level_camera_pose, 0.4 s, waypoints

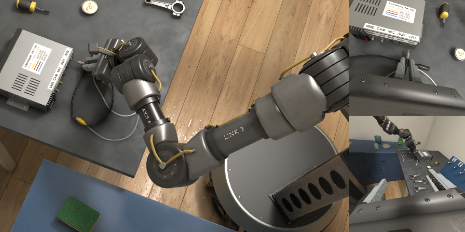R 387 1101 947, -58 37 -72, -81 -36 47, 110. L -68 1350 599, -61 77 21, 33 0 94, 11. Camera 2243, 12 94 32, 99 -12 0
R597775487442537428419464547110 L483837400439577521533500594011

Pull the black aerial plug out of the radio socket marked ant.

L483836405442577529545500589000
